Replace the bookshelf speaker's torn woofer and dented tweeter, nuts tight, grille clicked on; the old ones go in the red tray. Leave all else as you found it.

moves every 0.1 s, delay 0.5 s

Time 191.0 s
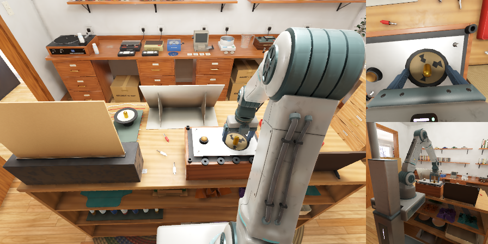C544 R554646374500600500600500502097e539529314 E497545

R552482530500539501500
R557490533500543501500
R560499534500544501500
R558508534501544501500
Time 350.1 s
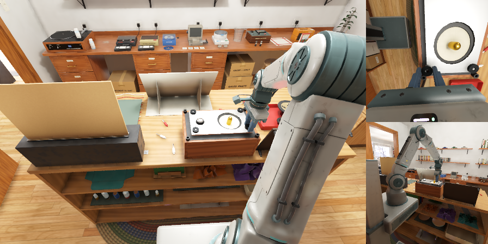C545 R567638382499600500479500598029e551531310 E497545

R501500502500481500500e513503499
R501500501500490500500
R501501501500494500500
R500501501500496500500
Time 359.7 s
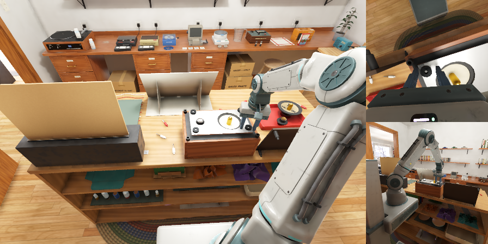C545 R569644387500600500402500520045e568538312 E497545

R500500499500500500467e504501498
hold
R499500500500504500500
R499500500500524500500
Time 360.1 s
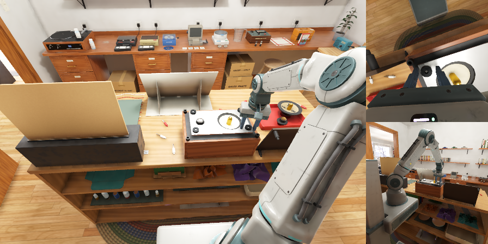C545 R569644386500600500402500520045e568538312 E497545

R499500500500547500500
R499500500500560501500
R500500500500563501500
R500500500500563501500
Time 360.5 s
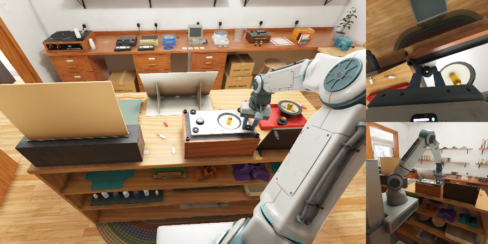C545 R570644386499600500402499520029e569538311 E497545

R500500500500563501500
R500500500500563501500
R500500499500563501500
R500500499500563501500
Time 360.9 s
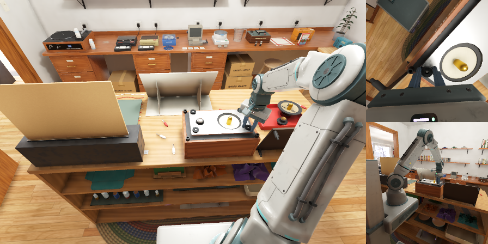C545 R569644386500600500433500574029e565537313 E497545

R500500499500563501500
R500500499500563501500
R500500499500563501500
R500500499500563501500
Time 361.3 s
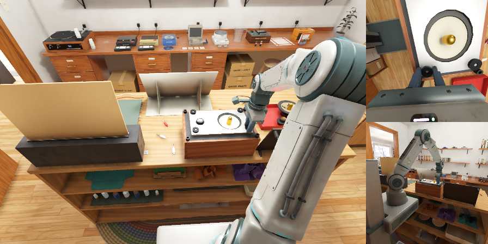C545 R569644386500600500513500599029e558535315 E497545

R500500499499563501500
R500500499499563501500
R500500499499563501500
R500500499500563502500
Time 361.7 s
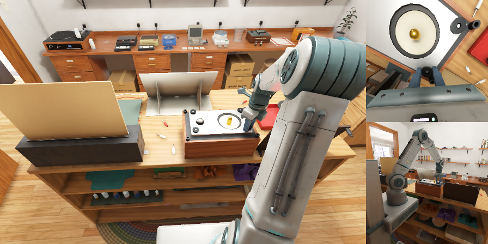C545 R569644387500600500584500554029e552535316 E497545

R499500499500563502500
R499500499500563501500
R499500499500563501500
R499500499500563501500
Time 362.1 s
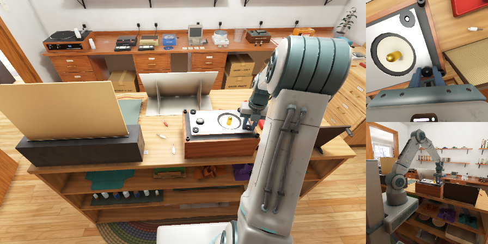C545 R569644387500600500596500471029e546535318 E497545

R499500499500563501500
R499500500500563501500
R500500500500563501500
R500500500500563500500
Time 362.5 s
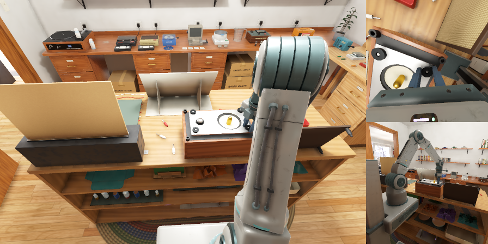C545 R569644386500600500539500408029e539535321 E497545

R500500500500563500500
R500500500500563500500
R500500500500563500500
R500500500500563500500
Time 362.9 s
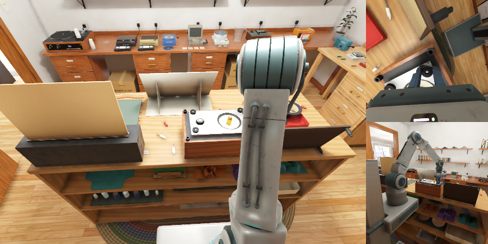C545 R569644386499600500455499411029e533536323 E497545

R500500500500559500500
R500500500500538500500
R500500500500516500500
hold
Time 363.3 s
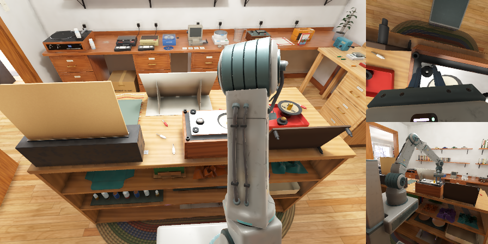C545 R569644386499600500403499477029e526539326 E497545

hold
R500500500500500500514
hold
hold
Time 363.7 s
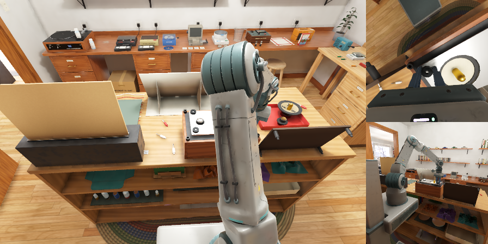C545 R569644386500600500409500541028e520542329 E497545

hold
R501500500500496500500
R501500500500476500500
R500500500500453500500
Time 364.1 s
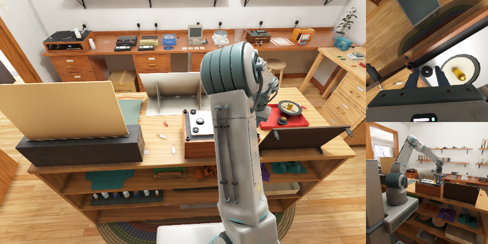C545 R569644387500600500409500542042e519542329 E497545

R500500500500440500500
R500500500500437500500
R500500500500437500500
R500500500500437500500
R500500500500437500500
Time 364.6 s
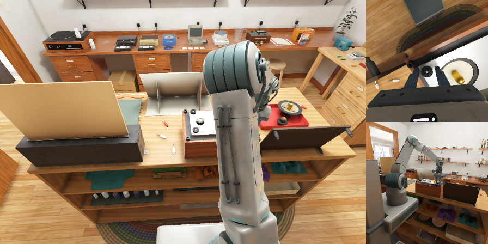C545 R569644387500600500403500523042e520541329 E497545

R500500500500437500500
R500500500500437500500
R500499500500437500500
R500500500500438500500
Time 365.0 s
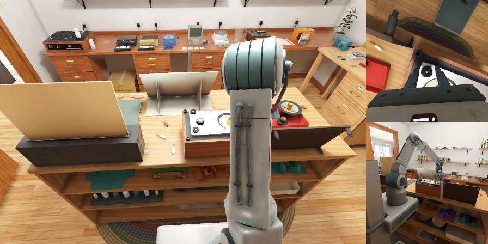C545 R569644386499600500419499441042e528538325 E497545

R500500500501438500500
R500500500501437500500
R500499500500437499500
R500500500500437499500
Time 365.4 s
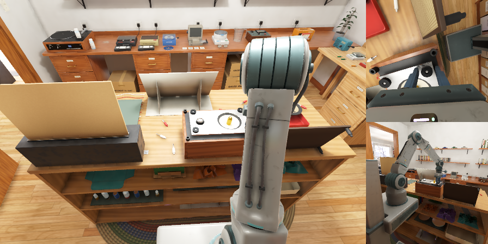C545 R569644386499600500493500400042e535536323 E497545

R500500500500437499500
R501500499500437500500
R500500500500437500500
R500500500500437500500
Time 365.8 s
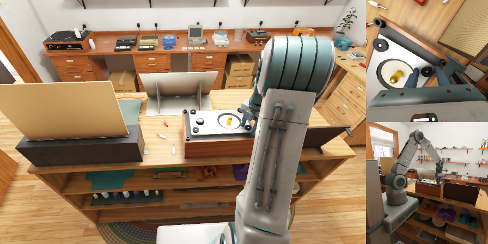C545 R569644386499600500572501430042e541535320 E497545

R499500500500437499500
R500500500500438499500
R500501500500438499500
R500501500500437500500
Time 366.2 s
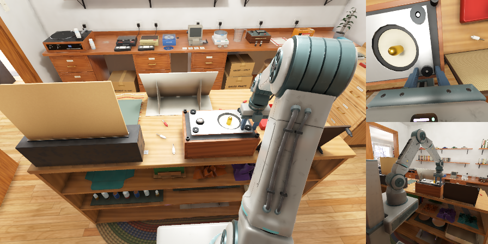C545 R569644386499600500600501510042e547535318 E497545

R500500500500437500500
R500499500501437500500
R500500500501437500500
R500500500501437500500
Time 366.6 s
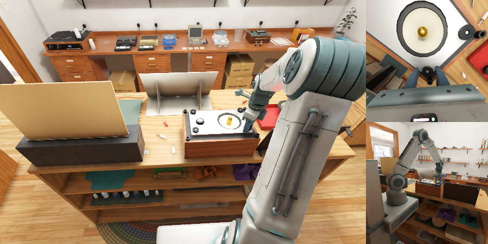C545 R569644386500600500557500582042e553535316 E497545

R500500500500437499500
R500500500500438499500
R500500500500441500500e522507495
R500500500500461500500
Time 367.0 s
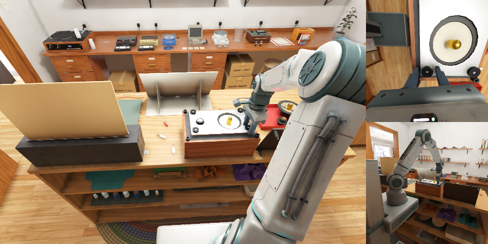C545 R569644386499600500474500597042e559536314 E497545

hold
hold
hold
hold
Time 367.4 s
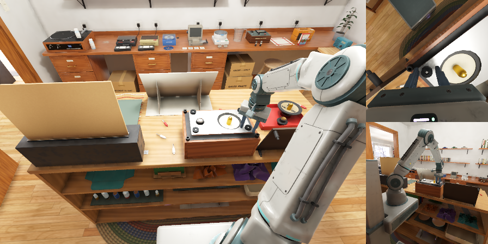C545 R569644386500600500410500543042e566537313 E497545

hold
R500500500500500500460
R500500500500500500460
R501500500500500500466
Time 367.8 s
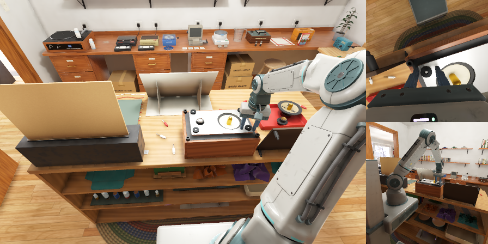C545 R569644386500600500402500520042e570539312 E497545

hold
R499500500500504501500
R499500500500524501500
R500500500500547501500
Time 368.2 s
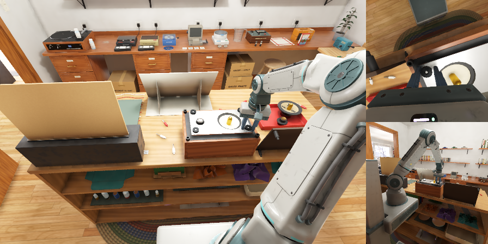C545 R570644386500600500402500520029e570539312 E497545

R500500500500561501500
R500500500500563501500
R500500500500564501500
R500500500500564501500
R500500500500564501500
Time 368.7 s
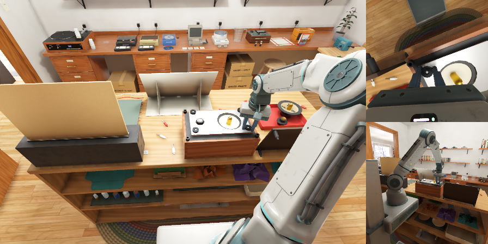C545 R569644386500600500405500531029e569538312 E497545

R501500500500563501500
R501500499500564500500
R501500499499564500500
R501500499499564501500
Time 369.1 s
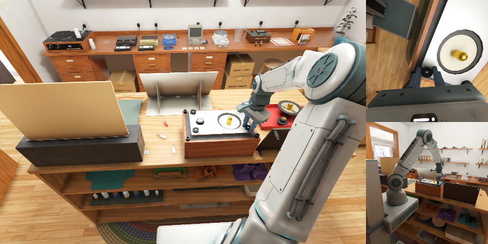C545 R569644386499600500461500592029e562536314 E497545

R500500499499564501500
R500500499499564501500
R500500498499563501500
R500500498499563501500
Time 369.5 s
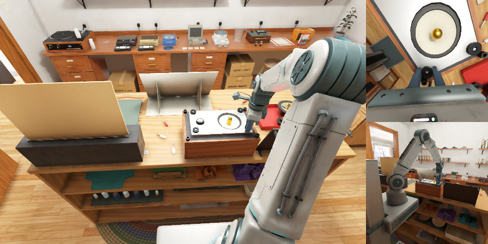C545 R569644387499600500546500589029e555535316 E497545

R500500498500564502500
R500500498500564502500
R499500499500564502500
R499501499500564501500
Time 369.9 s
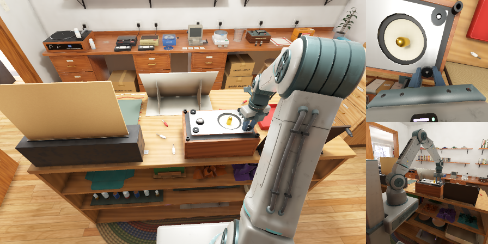C545 R569644387500600501598500521029e549535317 E497545

R499501499500564501500
R499501499500564501500
R499501499500563501500e488503504
R499501500500563501500
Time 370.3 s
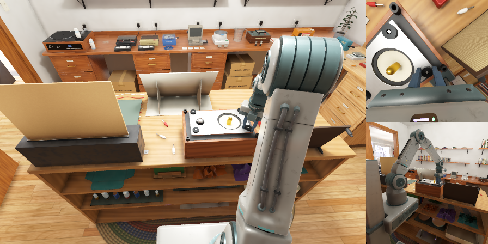C545 R570644387500600500578500438029e543535319 E497545

R499501500500564501500
R499501500500564501500
R499501500500564501500
R500501501500564501500
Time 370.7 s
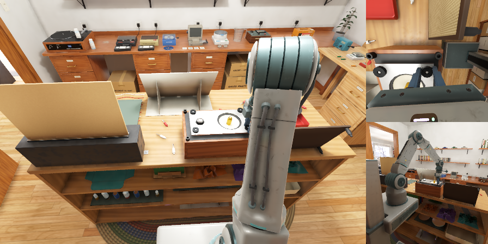C545 R570644386500600500502500400029e536536322 E497545

R500501501500564501500
R500501501500563501500
R500501501500560501500
R500501501500540500500
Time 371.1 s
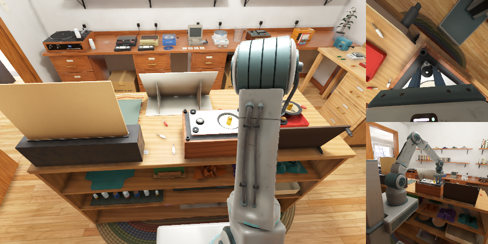C545 R569644386500600500424500435029e531537324 E497545

R501501500500518500500
hold
hold
R500500500500500500514
